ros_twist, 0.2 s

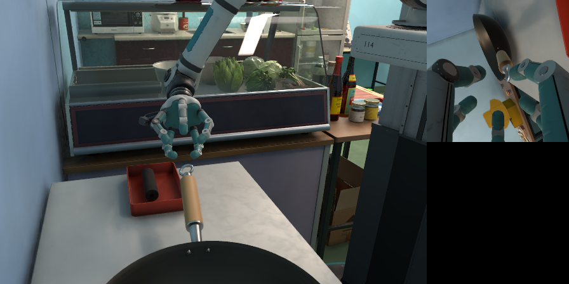R 639 -125 166, 38 86 -33, -91 29 -28, 60, tips 0 -38 147, 36 -12 147, 22 31 147, -22 31 147, -36 -12 147. Base. Camera 965 550 480, -47 -79 -38, -86 50 2

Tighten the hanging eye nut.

twist: {linear: {x: -0.016, y: -0.037, z: 0.077}, angular: {x: -0.03, y: -0.01, z: -0.01}}
gripper: {position: 0.060}
thumb: {thumb_x: 0.000, thumb_y: 0.000, thumb_z: 0.000}
index: {index_x: 0.000, index_y: 0.000, index_z: 0.000}
middle: {middle_x: 0.000, middle_y: 0.000, middle_z: 0.000}
ring: {ring_x: 0.000, ring_y: 0.000, ring_z: 0.000}
little: {little_x: 0.000, little_y: 0.000, little_z: 0.000}
cmd_vel: {linear: {x: 0.000, y: 0.000}, angular: {z: 0.00}}
